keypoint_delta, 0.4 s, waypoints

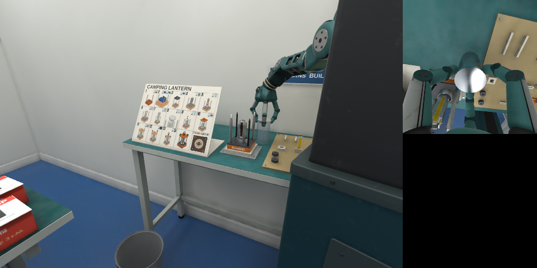R 278 270 865, 1 100 0, 68 0 -74, 54, tips 0 -35 152, 31 18 152, -30 18 152. Base. Camera 370, -1 35 94, 100 2 0

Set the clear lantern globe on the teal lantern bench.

R500506500509499490490500512t500509498i489492496m512493496 B500500500
